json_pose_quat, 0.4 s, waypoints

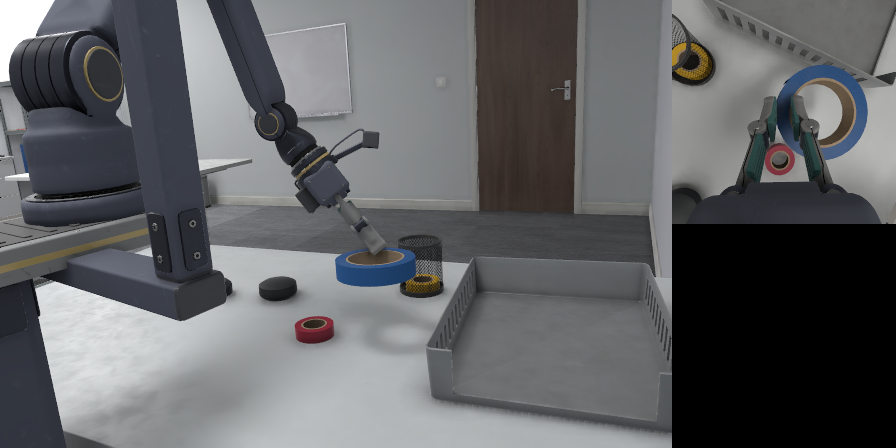R 466 -108 138, 24 -53 -81, -76 -62 18, 15. Camera -168 -562 349, 75 62 -23, 62 -78 -8
{"arm": {"position": [0.466, -0.108, 0.138], "rotation": [0.203, 0.871, -0.384, 0.229], "gripper": 0.015}}

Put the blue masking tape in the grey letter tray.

{"arm": {"position": [0.510, -0.250, 0.137], "rotation": [0.227, 0.828, -0.470, 0.208], "gripper": 0.000}}
